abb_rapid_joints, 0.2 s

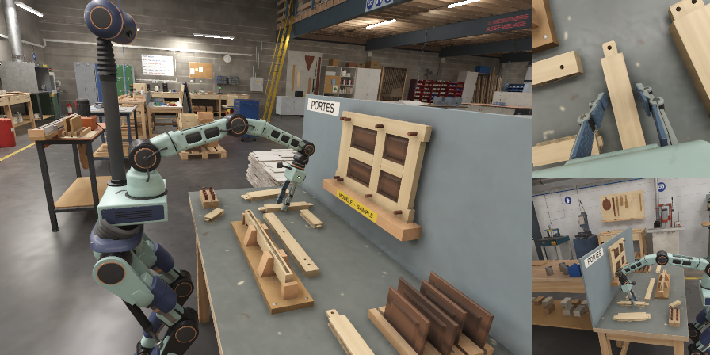R joints -8 68 -6 45 7 87 4, 612 71 30, -34 0 -94, 1 100 0, 62. Torso joints 324. Base. Camera 109 -1151 564, 31 90 -30, 95 -31 4
MoveAbsJ [-8.1,68.4,-5.8,45.0,7.2,87.0,3.7], vmax, fine, tool0;
g_MoveTo 61.7;
Set_torso [323.7];
Set_base [0.0,0.0,0.0];

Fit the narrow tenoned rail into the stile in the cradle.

MoveAbsJ [-8.1,68.4,-5.8,45.4,7.2,86.3,3.6], vmax, fine, tool0;
Set_base [0.0,0.2,0.0];
